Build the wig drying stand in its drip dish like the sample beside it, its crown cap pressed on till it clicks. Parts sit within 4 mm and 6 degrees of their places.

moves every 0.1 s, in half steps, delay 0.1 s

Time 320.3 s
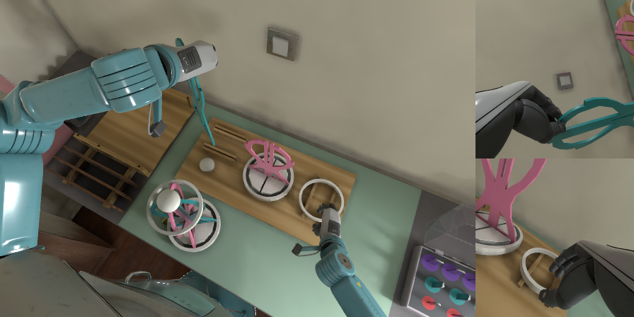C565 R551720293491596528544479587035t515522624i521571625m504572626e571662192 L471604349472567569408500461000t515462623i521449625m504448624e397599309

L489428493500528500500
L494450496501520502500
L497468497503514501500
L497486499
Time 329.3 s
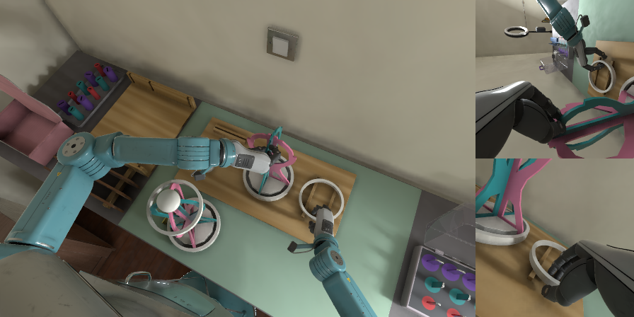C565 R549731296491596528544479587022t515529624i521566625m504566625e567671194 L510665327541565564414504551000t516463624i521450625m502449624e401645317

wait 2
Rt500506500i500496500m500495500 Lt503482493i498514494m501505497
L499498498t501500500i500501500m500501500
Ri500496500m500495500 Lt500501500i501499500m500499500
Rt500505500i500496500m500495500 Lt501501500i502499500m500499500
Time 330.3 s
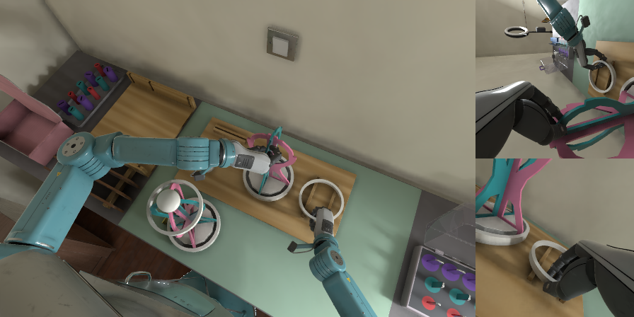C565 R549731296491596528544479587006t515536625i521558625m504557626e567671194 L510665326541565564414504551006t515467624i521446625m502445624e401645317

Rt500502499i500498500m500498499 L481472471t500516501i500481500m501482501e487480505
Rt501516495i499492497m501493497 L475468471498500501500t500517501i500483500m502482501
Rt503530487i499484492m501489495 L462474484492498503500t500518500i500483500m501482501
R500496500t505538480i499477488m501486493 L446484503486492503500t500516500i500484500m501484500
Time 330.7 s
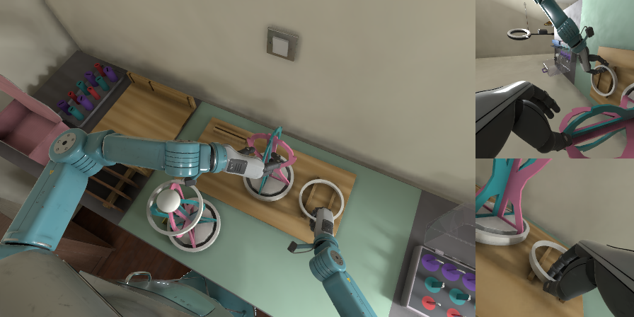C565 R549731296491596528544479587003t515537624i521556625m504555626e567671194 L505659320540566564414504551048t515486625i521423626m503423625e398642318

R500482500 L425498527479488506500t500509500
R501464502500498500500m500485492 L411510547471486508500t500503500
R499442503500496500500t504535481 L406520557467484510500m500498500
R499422503500492500500 L409530561467482510500
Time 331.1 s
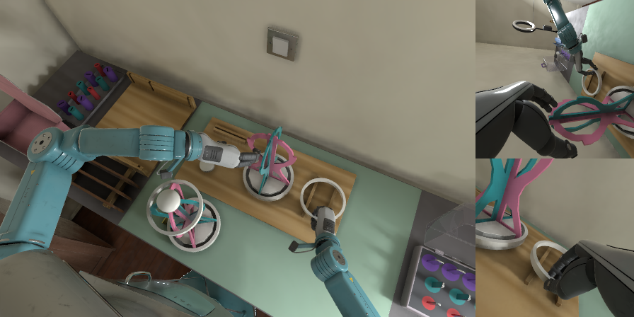C565 R549726296490596528543479588001t516539624i519556625m502555625e568669194 L489659327532577555409508542072t515497625i521410626m504410625e386641318

R499404503500488500500 L417542560467482510500
R498392505500484500500 L423552558467482510500
R498388505500482500500 L431564557467482510500
R499388504498482501500 L438576557467482510500
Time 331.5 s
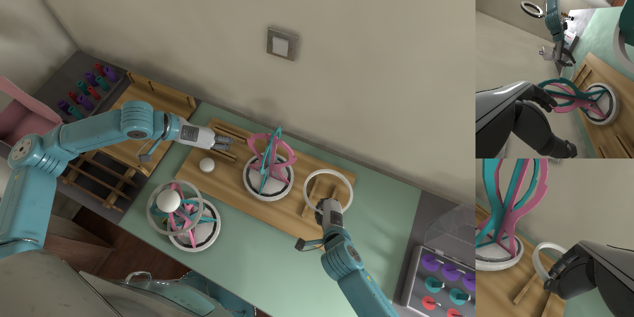C565 R549706297488596527535479591001t516539624i519556625m501554625e573657194 L471669338521590538404510527072t515497625i521410626m504410625e372644317

R499388504498482501500 L448584551469484509500e482524492
R498388505500482500500 L458588543469484509500e494524494
R496388506500482500500 L471594532472484510500
R498388505500482500500 L480600522472484510500
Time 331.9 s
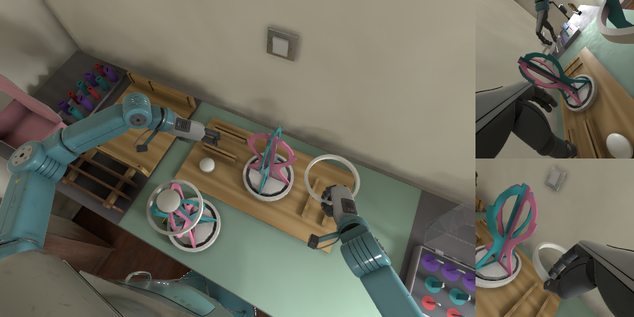C565 R548682298485596524523479595001t516539624i519556625m501554625e576645194 L460687347511598518401509514072t515497625i521410626m504410625e368649315

R494392506501482502500t503535480m504488493 L488602515471484508500
R488398509499482503500e504502539 L493602511473484508500
R476414517498482501500e502512559 L495600508473486508500
R466430523500484500500t502535481i500477488 L495594508475486507500
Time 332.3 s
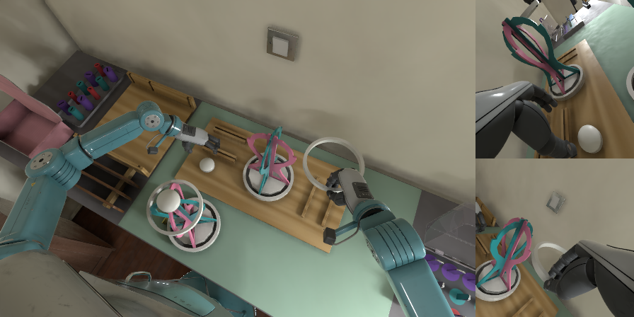C565 R547660299482596522511480597001t516539624i519556625m504555625e577644199 L458709350504600498400504501072t515497625i521410626m504410625e373658313

R452450532500484500500 L496572506481490507500
R440466539500486500500 L499546503489494504500
R427482546500486500500 L499522503496496501500
R418494549500486500500
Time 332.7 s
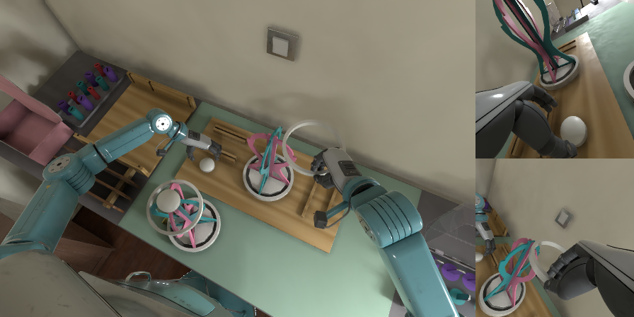C565 R536651306480596519500480598002t515539624i521556625m504556626e575647216 L457722350501599486400500495072t515497625i521410626m504410625e380664312

R416498550500488500500
R423500547501488502500
R443500536
R463500522502494499500
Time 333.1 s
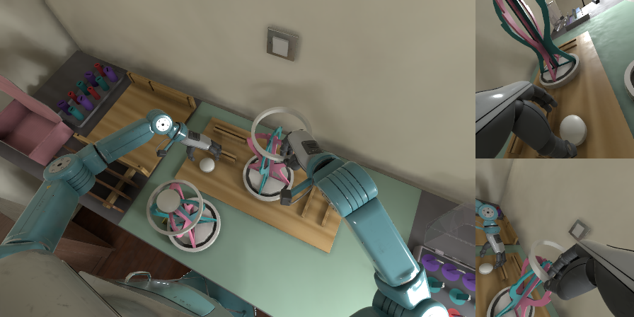C565 R519650316477596517491481598002t515539624i521556625m504556626e569650235 L457722350501599486400500494072t515497625i521410626m504410625e380664312

R482498509
hold
R500502500501500502500
hold
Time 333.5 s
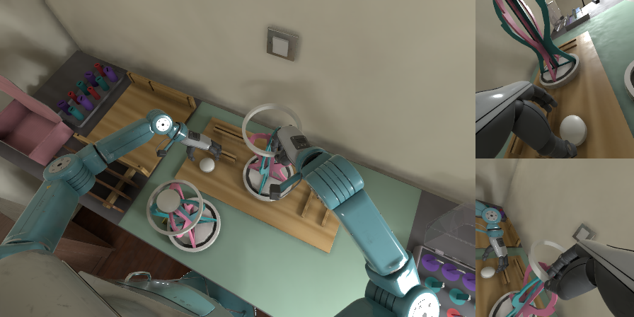C565 R515650318478596517489480597002t515539624i521556625m504556626e567650239 L457722350501599486400500494072t515497625i521410626m504410625e380664312

hold
R499512498501502497500 L499506498t500498500i500501500m500501500
R499526498503506497500 L501514497t500489500i499507500m500504500
R501544497502508495500 L501526496t500498500i500501500m500501500
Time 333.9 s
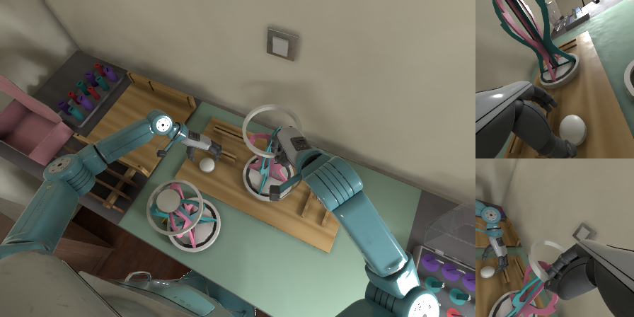C565 R516652318478596517490480597002t515539624i521556625m504556626e567651239 L457723350501599486400500494071t515496625i521410626m504410625e380664312

R501554497503506497500t503534482m501485492 L502534495t500488500i500508500m500505500
R500558500 L502538493t500504500i500498500m500499500
R500554500 L502536493m500499500
R500540500 L501530496
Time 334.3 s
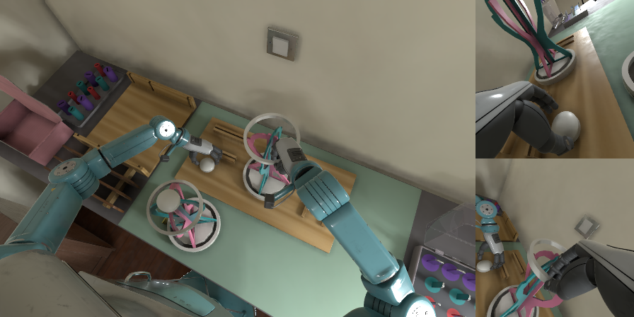C565 R516663318481596520493478597002t515539624i522555625m506556626e568656235 L457730349501599486400500494061t515490625i521415626m504413625e381667311

R500524500 L501518497
R500510500 L499508498
hold
R500500500
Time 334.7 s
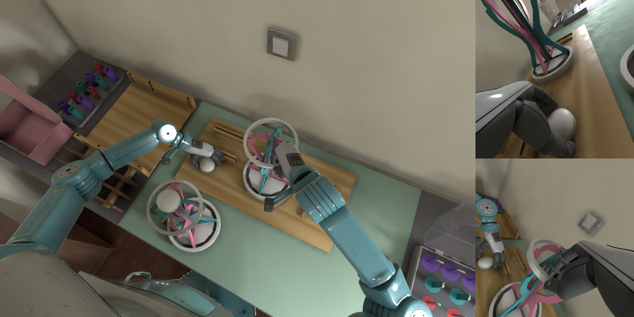C565 R516668317481596520493478597002t515539624i522555625m506556626e568659232 L457733348501599486400500494068t515494625i521412626m504412625e382669310

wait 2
R500504500499504498500 Lt500496500i500504500m500505500
R500508500497508499500
R498512501498508501500 Li500504500
R498516501498506501500 Lt500497500i500504500m500505500
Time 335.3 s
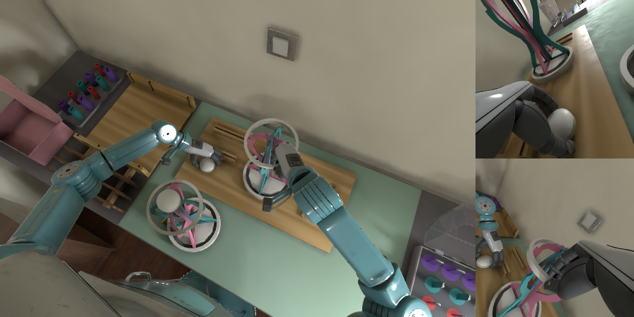C565 R516668317482596520495479598002t515539624i522555625m506556626e567659233 L457733348501599486400501494063t515492625i521415626m504413625e382669310

R498518501500504500500 Lt500497500i500504500m500505500
R500518500 Lt500497500i500505500m500505500
R500516500 Lt500497500i500505500m500505500
R500512500t504534482i498479489m499484491 L498502501499500503500t500496500i500505500m500505500
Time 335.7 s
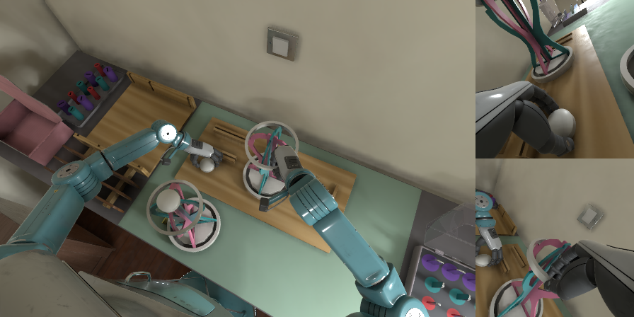C565 R516672317482596520499480598002t515539624i522555625m506556626e567661232 L457733348501599486400501494056t515489625i521420626m504416625e382669310

Lt500501500i501500500m500505500
L498500501i500499500m500505500
L500492500m500505500
L500478500m500505500
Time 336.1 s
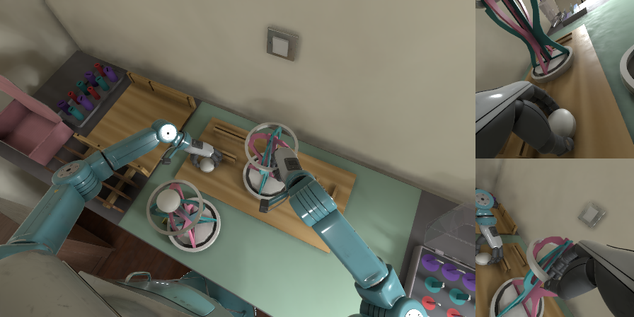C565 R516674317482596520498480598001t515539624i521555624m509556626e567662232 L457733348501599486400500494054t515489625i521421626m504419625e382669310

R500500500 L500462500m500505500e487478511
Rt505534482m496483491 L500456500t500494499i500504499m500502499
L500464500t501478497i500514498m500506499
L500476500t502464492i499522495m500510497
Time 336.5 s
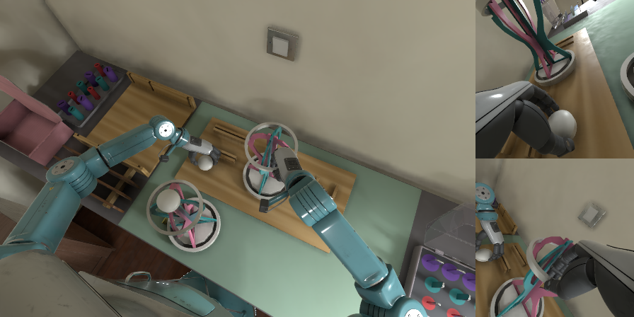C565 R516674317482596520498480598001t515539624i521555624m508556626e567662232 L457727348500599486400500494052t515489625i521422625m504423625e380666311

L501488502t503461489i499524494m501513496
Lt503461489i499527493m501516496
hold
hold
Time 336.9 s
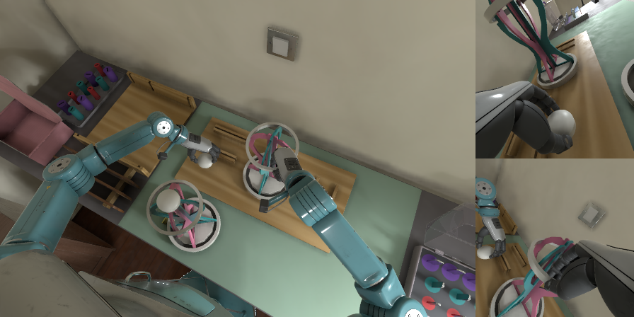C565 R516674317482596520498480598002t514539624i520555624m505556626e567662232 L457724348500599486400499494047t515485624i521423625m504423625e379664312

Lt503461488m501516495
Rt503518493i500489495m500492496 L502492499
Rt500501500i500499500m500499500 L504478499
Rt500499500i500501500m500501500 L510452498499496498500
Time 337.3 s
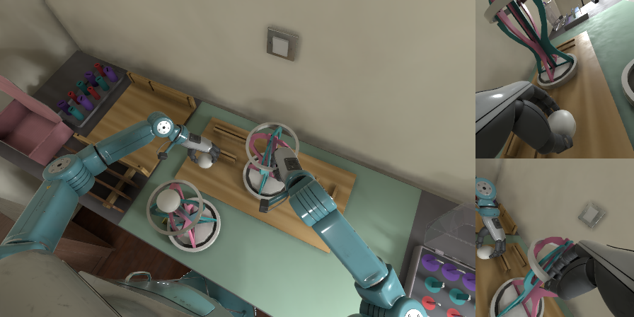C565 R516674318482596520498480598002t514539624i521555624m505556626e567662232 L457723348500599486400499494047t515485624i521424625m504424626e379664312

Rt500499500i499501500m500501500 L516422496497494499500
R500498500t500499499i500502499m500502499 L521400494497494499500
R500496500t500498499i500502499m500502499 L524390496497492499500e498448518
R500488500t501491500i500510500m500509499e504488505 L524388496496492499500e502444516
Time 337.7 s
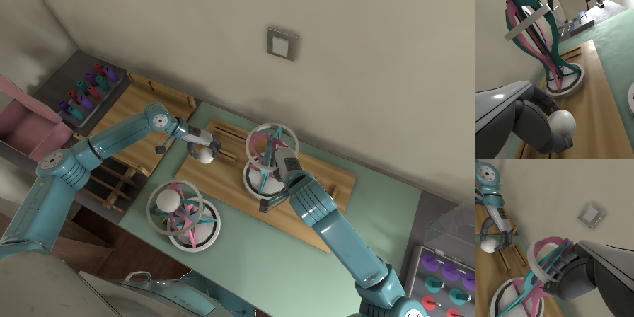C565 R516674318482596520498480598007t514536624i520558625m505558626e567662232 L460708348502599485400500491047t515485624i521424625m504424626e378659314

R500474500t501486500i500515501m500513499 L523386494495492498500e507446514
R503462497499500503500t501489501i500511501m499510500 L523386494495492498500e513448512
R511456494498502507500 L524388496497492499500e516448509
R525458487498504513500i501500500 L524388496497492499500e522446509
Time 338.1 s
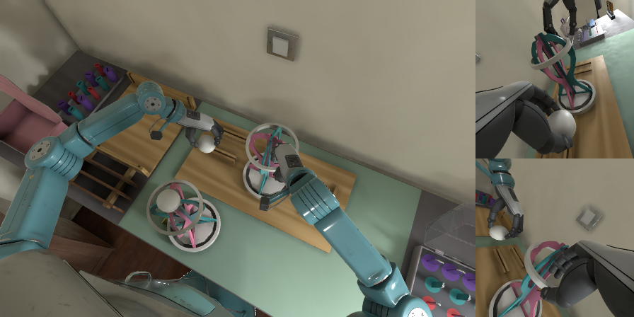C565 R516669317481596520499480598031t515524624i520571625m505570625e568659233 L465685347504598482401501484047t515485624i521424625m504424626e379647317

R544464475497508522500 L526388495496492499500e525442506
R559474464494510532500 L531398493496492499500
R566480459494510536500 L543414489497492499500
R568482458495512538500 L555436487497492499500
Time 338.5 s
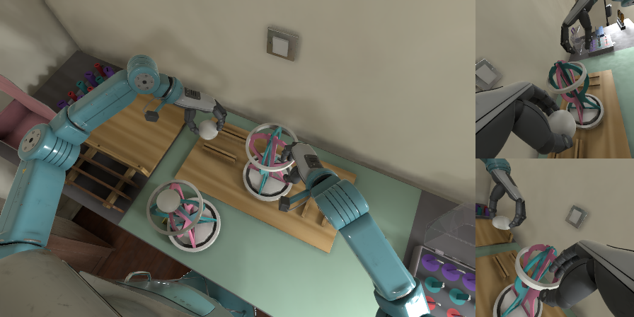C565 R523661313468593519506482598034t515522625i521571625m504571625e572655225 L471662345506598480402501479047t515485624i521424625m504424626e385635319

R568480458495512538500 L569458484497494499500
R570480458495512538500 L582478481497494499500
R570482458495512538500 L594492479499494498500
R564482460495510538500 L598502477499494498500
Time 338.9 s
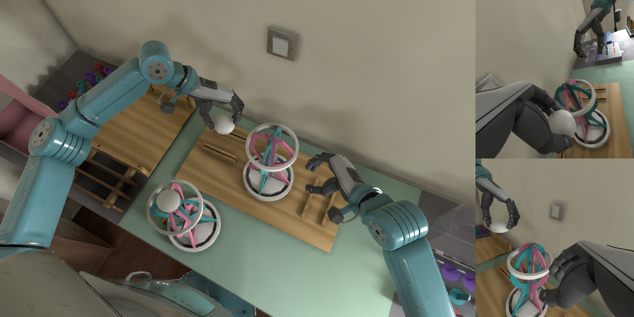C565 R537656304445582519519490598034t515522625i521571625m504571625e576650206 L485652342507597478403501474047t515485624i521424625m504424626e397629318

R557484464495510534500 L594504477499496498500e581486477
R544488474496508525500 L586506479499496498500e575486473
R527492482497504516500 L574508482e566486472
R516496490497502510500 L557508486e555488476
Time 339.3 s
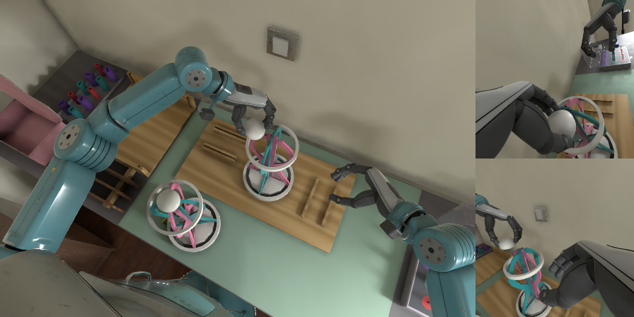C565 R548653296429567521527498596034t515522625i521571625m504571625e576642193 L505652337509597478404502471047t515485624i521424625m504424626e415626313

R507496495499502504500 L540506492e539490479
L524504496e525494487
hold
L502500499
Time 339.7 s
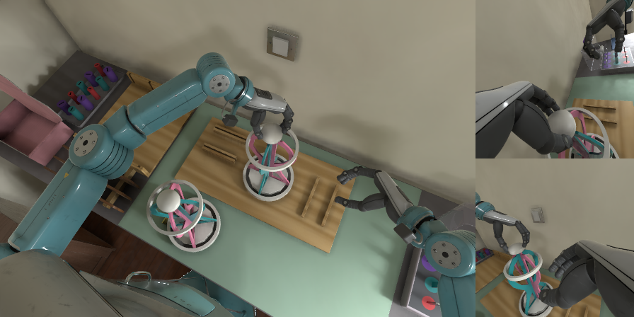C565 R550652295427564522528500596034t515522625i521571625m504571625e576639191 L514654335509597478405502470047t515485624i521424625m504424626e424624309

hold
hold
L499504503497500497500
L499508503494500496500
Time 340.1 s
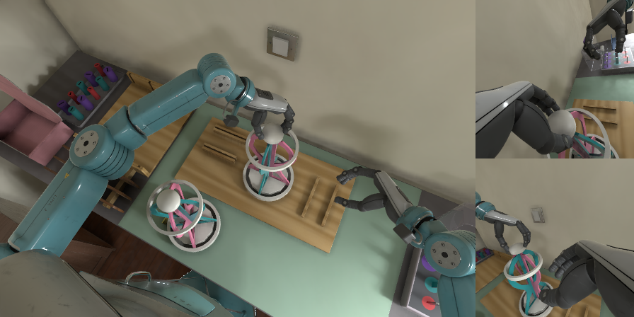C565 R550652295427564522528500596034t515522625i521571625m504571625e576639191 L514654335509597478405502470047t515485624i521424625m504424626e424624309

L499512504e494502502
L501512502497500499500e496494501
R500500500 L500514500
L498514501
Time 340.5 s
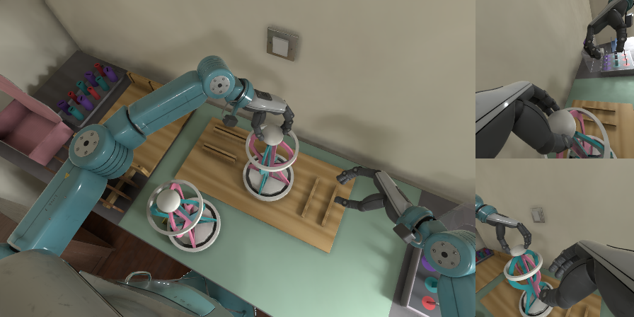C565 R550652295427564522528500596034t515522625i521571625m504571625e576639191 L514656335511596475405503470047t515485624i521424625m504424626e423625309

L498518501
L500518500e494500502
L500522500
L498528501
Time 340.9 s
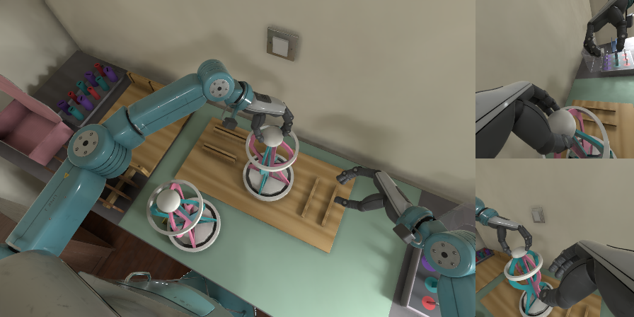C565 R550651295427564522528500596034t515522625i521571625m504571625e576639191 L514658335512596475405504470047t515485624i521424625m504424626e422625310

L500532500
L500532500
L500532500
hold
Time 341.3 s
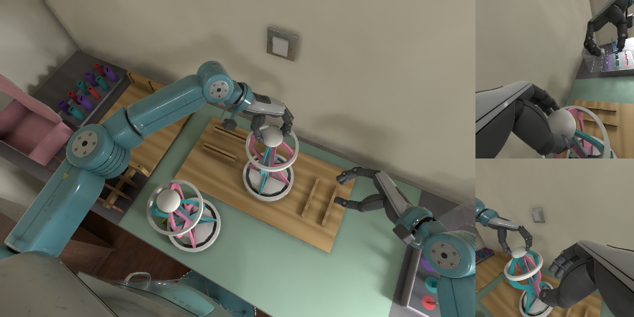C565 R550652295427564522528500596034t515522625i521571625m504571625e576639191 L514659335513596475405505470047t515486624i522424625m504424625e422626310

hold
L500526500
L500520500
L500510500
L500500500
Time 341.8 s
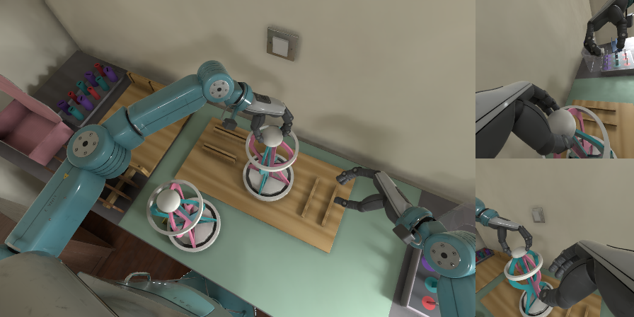C565 R550652295427564522528500596034t515522625i521571625m504571625e576639191 L514659336512596475405504470047t515486624i522424625m504425625e422626310

L500494500
L500488500
R500500500
hold
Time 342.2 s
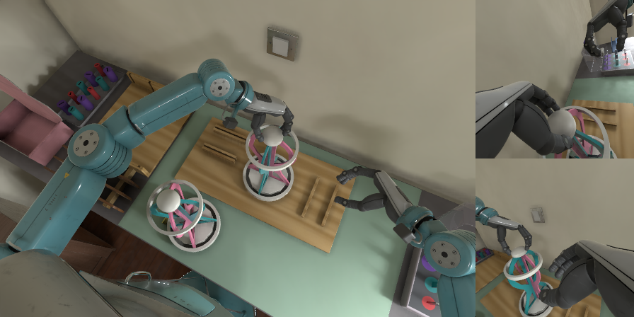C565 R550652295427564522528500596034t515522625i521571625m504571625e576639191 L514658336512596475405504470047t515486624i522424625m504424625e423625310

L497498499
hold
hold
hold
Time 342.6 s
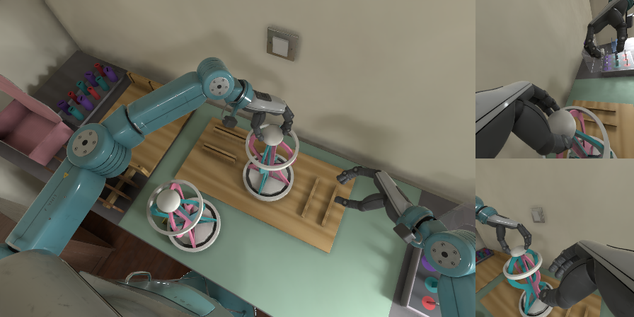C565 R550652295427564522528500596034t515522625i521571625m504571625e576639191 L514657336512596475405504470047t515486624i522424625m504424625e422625310

L499504498t502479496i499513497m500508498
L499508498t501500500i500501500m500501500
Lt500501500i500499500m500499500
Lt500501500i500498500m500498500
Lt500501500i500498500m500498500
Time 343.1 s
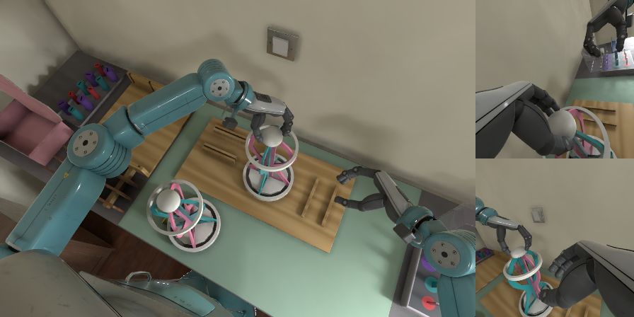C565 R550652295427564522528500596034t515522625i521571625m504571625e576639191 L514658335512596475405504470051t515489624i522423625m504423626e422625310

Lt500501500i500498500m500497500
Lt500506500i500492500m500492500
L500498500t500509500i500487500m501488500
L500490500m501490500
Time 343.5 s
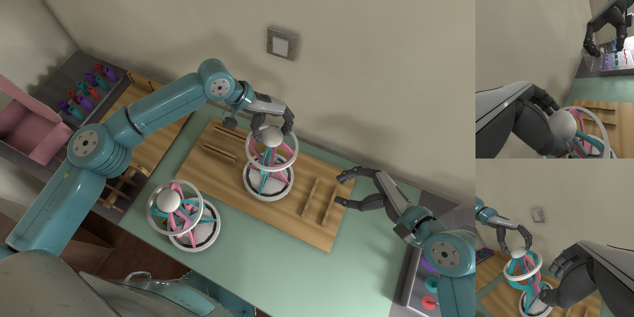C565 R550652295427564522528500596034t515522625i521571625m504571625e576639191 L514658335511596475405503470058t515491624i522419625m503419626e423625310

L498480501
L489470498496500499500
L474462492489500498500
L447462487479500495500
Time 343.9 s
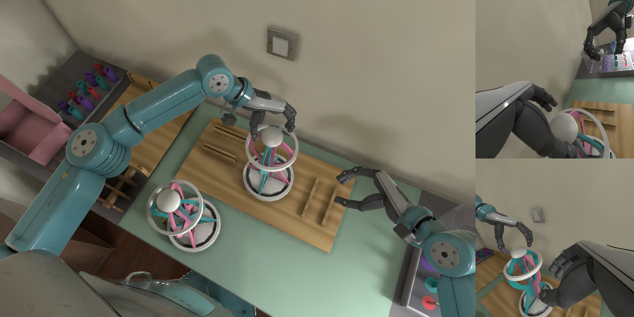C565 R550652295427564522528500596034t515522625i521571625m504571625e576639191 L513654335511596474405503470075t515499624i522408625m504409626e422623309

L426466482470500494500t501499500e414502533
L414470480466500493500
L418472479466502495500
L438480482473502495500
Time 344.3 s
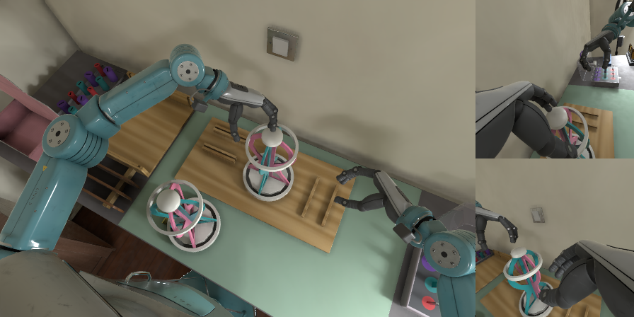C565 R550652295427564522528500596034t515522625i521571625m504571625e576639191 L500646331515589457405502469075t515498624i522408625m504409626e407623315

L459488487482502496500
L479496495491500499500
L493498498
hold
